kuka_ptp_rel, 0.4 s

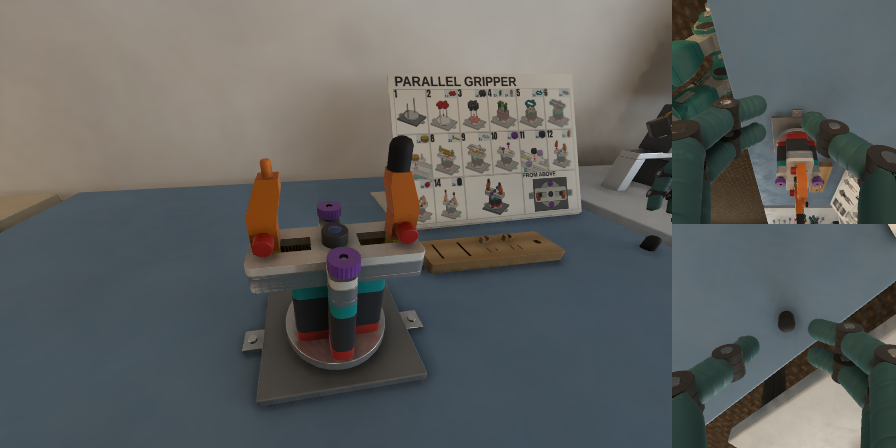R joints 53 85 -52 66 -86 79 -146, 446 -600 77, 0 -1 -100, 76 -65 1, 36, tips 0 -27 146, 12 26 147, -12 26 146. L joints 78 97 -58 128 -65 73 45, 343 253 224, 0 -31 -95, 100 -7 2, 26, tips 0 22 145, 12 -21 146, -12 -21 146. Torso joints 474. Base. Head -9 30. Camera 197 -14 250, 85 -14 -51, -16 -99 0

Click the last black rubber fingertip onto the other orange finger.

R: PTP_REL {A1 -2.65, A2 -2.87, A3 -0.78, A4 -2.39, A5 -0.77, A6 -3.94, A7 -1.09}
L: PTP_REL {A1 -0.02, A2 0.07, A3 0.00, A4 0.03, A5 0.03, A6 -0.03, A7 -0.05}
L: GRIP(25.2)
